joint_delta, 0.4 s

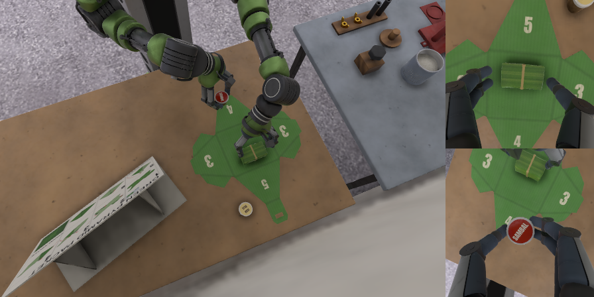R joints -10 -10 124 42 -97 89, 430 -82 912, 32 9 -94, 26 -97 0, 31, tips 0 -25 145, 12 24 146, -12 24 146. L joints -24 22 70 39 -73 86, 604 -73 823, 29 -8 -95, -26 -97 0, 90, tips 0 54 145, 12 -53 146, -12 -53 147. Torso joints 653. Base. Camera 733 -329 1655, -22 19 -96, 61 79 2

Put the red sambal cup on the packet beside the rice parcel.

R473614274490601444485t500507498i500495499m500493498 L620524543517360461515t500508500i500492500m500492500 B500500500
